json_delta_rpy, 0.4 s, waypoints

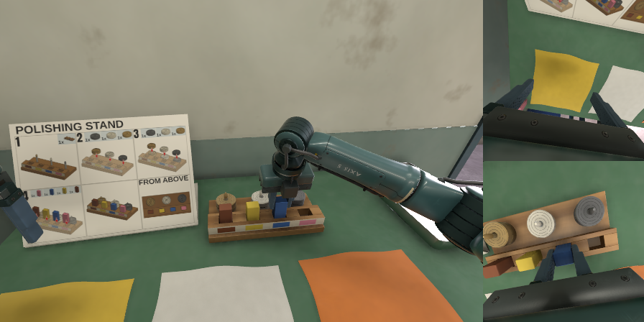R 529 -148 83, 21 -1 -98, 1 -100 2, 32. L 368 333 209, -1 0 -100, 1 -100 0, 110. Base. Head -6 31. Camera 119 -9 467, 85 -9 -52, -10 -99 0

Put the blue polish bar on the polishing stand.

{"right": {"position": {"x": 0.0, "y": 0.3, "z": -7.8}, "grip": 0.23}, "left": {"position": {"x": 0.0, "y": -0.3, "z": 0.0}}, "base": {"forward": -0.2, "left": 0.0, "turn_left": 0.0}, "head": {"pan": 0.0, "tilt": 0.1}}
